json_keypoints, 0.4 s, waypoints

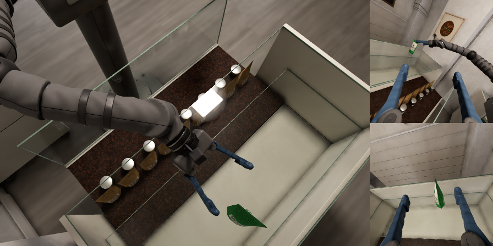R 856 -87 578, 87 19 -46, 18 -98 -6, 124. L 371 289 619, 63 -77 -7, -71 -61 36, 124. Camera 821 -223 1204, -25 24 -94, 65 76 2
{"right": {"points": [751.6, -110.0, 632.9, 842.6, -16.7, 582.0, 868.7, -158.1, 573.3]}, "left": {"points": [295.1, 382.0, 627.9, 319.5, 245.3, 645.1, 421.6, 332.9, 593.9]}}

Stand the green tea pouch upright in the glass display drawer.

{"right": {"points": [765.7, -123.7, 639.3, 860.3, -34.1, 588.1, 884.9, -176.0, 588.1]}, "left": {"points": [295.1, 382.2, 627.8, 319.4, 245.5, 645.1, 421.6, 333.0, 593.9]}}
